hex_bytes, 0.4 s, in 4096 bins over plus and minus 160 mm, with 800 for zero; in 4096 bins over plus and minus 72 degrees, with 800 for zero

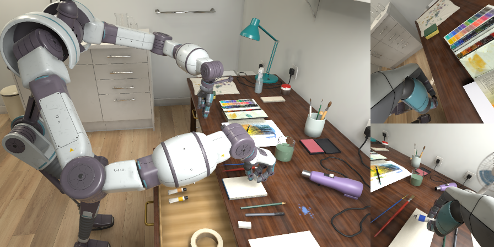R 255 671 750, -3 98 17, 97 -1 23, 3, tips 21 44 153, 30 68 154, 5 68 154. L 99 674 1223, -5 93 -37, 29 -34 -89, 0, tips 21 -43 153, 24 -69 155, 9 -56 79. Camera 863, 0 51 86, 100 0 0

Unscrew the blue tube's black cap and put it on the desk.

7FD7FD7FF800800800FFF800800800800800800800800800A445FE80A9888848A3FFF800800800800800800800800800
